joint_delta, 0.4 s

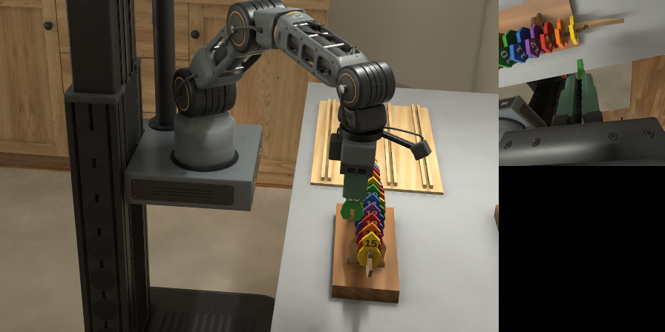R joints 56 41 55 0 84 -51, 381 -469 233, -1 1 -100, -8 -100 0, 6. Torso joints 397. Base. Camera 299 -1675 888, -7 89 -46, 100 9 2

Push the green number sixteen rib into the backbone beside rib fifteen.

R507535452498507465495 B500500500
